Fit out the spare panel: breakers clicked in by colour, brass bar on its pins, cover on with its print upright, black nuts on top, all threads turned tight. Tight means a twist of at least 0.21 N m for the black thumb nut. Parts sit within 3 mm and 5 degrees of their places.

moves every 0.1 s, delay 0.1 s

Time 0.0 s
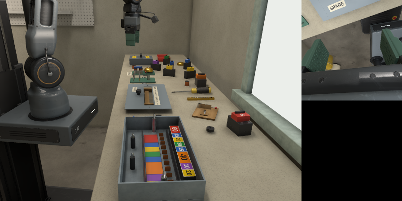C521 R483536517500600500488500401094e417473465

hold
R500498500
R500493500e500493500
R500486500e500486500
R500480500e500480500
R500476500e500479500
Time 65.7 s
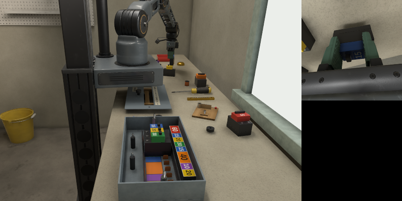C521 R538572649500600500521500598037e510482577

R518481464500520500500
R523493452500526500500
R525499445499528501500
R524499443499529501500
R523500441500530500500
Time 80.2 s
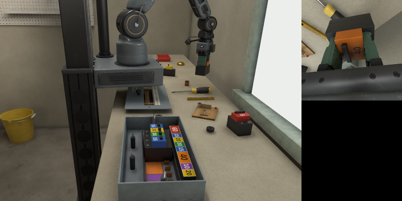C521 R569565539500600500564499577037e521446523

R489500442500541501500
R488500441500541500500
R487500441499541500500
R487500441499541500500
R486500441499541500500
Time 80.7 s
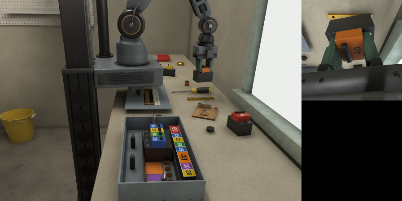C521 R562565508500600500599500513037e517443510

R486500440499541500500
R485499440500540500500
R484499440500540500500
R482500440499541501500
R482500440499541501500
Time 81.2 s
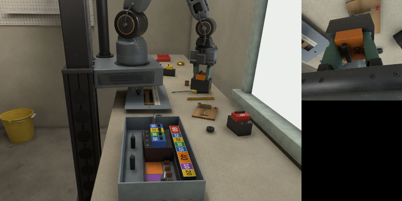C521 R553565477500600501582500442037e513443496

R481500440499541500500
R480499440499541500500
R479499440500541500500
R479500440500540500500
R478500440499540501500
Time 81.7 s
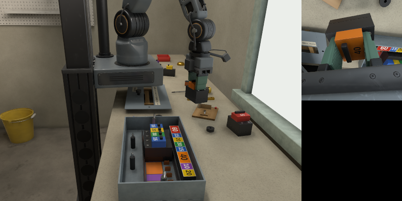C521 R542565447501600501521501402037e509445482

R477499441499541501500
R476499442499541500500
R475500442499541500500
R474500443500541500500
R474499443500541500500
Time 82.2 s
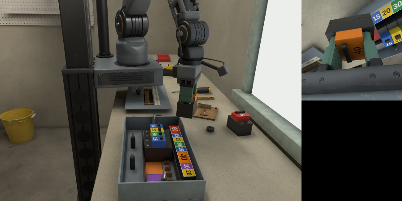C521 R529565417500600501450501414037e504452468

R473499444499541500500
R472499445499541501500
R472500446500540500500
R472500448499539500500
R474500454499535500500
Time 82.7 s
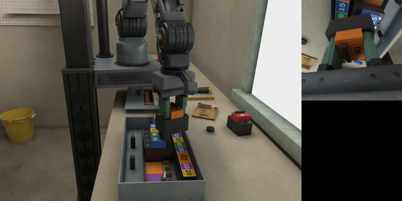C521 R514565389500600501405500470037e497462454

R482499467499525500500
R490499481500515500500
R496499492
hold
R500500500499500500500
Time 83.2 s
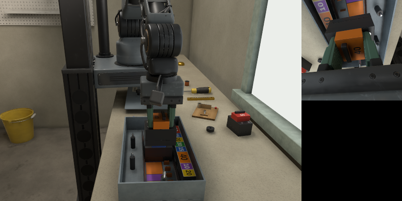C521 R508565380500600500400500495037e494467449

hold
hold
R501499500
R502500500
R502506500
R501515500
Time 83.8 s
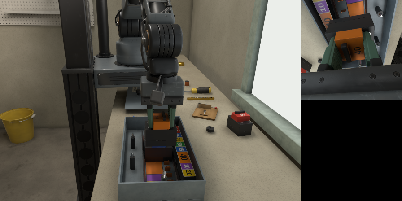C521 R508566380500600500400500495037e495468448

R500528500
R500536500
R499532501
R499521502
R500513503
